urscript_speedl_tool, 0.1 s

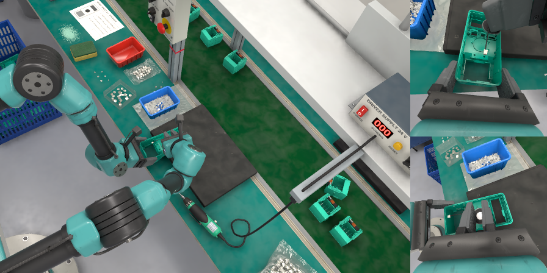R 32 1190 675, -33 59 74, 92 0 40, 15. L -47 1247 641, 74 54 40, 48 -1 -88, 77. Camera 1283, 11 86 50, 99 -13 0

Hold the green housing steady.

speedl(in_tool([-0.036, -0.026, 0.056, 0.06, 0.00, -0.06]), a=5) # right
rq_move(228) # right
speedl(in_tool([0.000, -0.001, 0.000, 0.00, 0.00, 0.00]), a=5) # left
rq_move(54) # left
